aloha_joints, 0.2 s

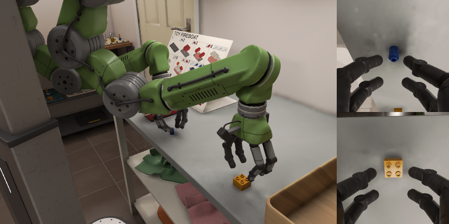R joints 69 -34 65 81 123 144 -16, 194 -498 54, 0 0 -100, 36 93 0, 44, tips 18 -30 146, 18 30 146, -18 30 146, -18 -30 146. L joints -51 -10 41 77 161 119 -9, 285 -201 38, -17 -37 -91, 91 -41 0, 28, tips 18 22 147, 18 -22 146, -18 -22 147, -18 22 147. Torso joints 709. Base. Camera -314 -684 469, 69 58 -44, 61 -79 -7
[-0.889, -0.167, 0.719, 1.341, 2.809, 2.085, -0.162, 0.22, 0.018, 0.022, 0.147, 0.018, -0.022, 0.146, -0.018, -0.022, 0.147, -0.018, 0.022, 0.147, 1.212, -0.596, 1.130, 1.406, 2.144, 2.521, -0.274, 0.35, 0.018, -0.030, 0.146, 0.018, 0.030, 0.146, -0.018, 0.030, 0.146, -0.018, -0.030, 0.146, 0.709, 0.000, 0.000, 0.000]

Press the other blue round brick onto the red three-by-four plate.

[-0.887, -0.165, 0.704, 1.338, 2.823, 2.058, -0.154, 0.17, 0.018, 0.017, 0.147, 0.018, -0.019, 0.147, -0.018, -0.017, 0.147, -0.018, 0.017, 0.147, 1.212, -0.597, 1.130, 1.407, 2.144, 2.521, -0.274, 0.35, 0.018, -0.030, 0.146, 0.018, 0.030, 0.146, -0.018, 0.030, 0.146, -0.018, -0.030, 0.146, 0.709, 0.000, 0.000, 0.000]
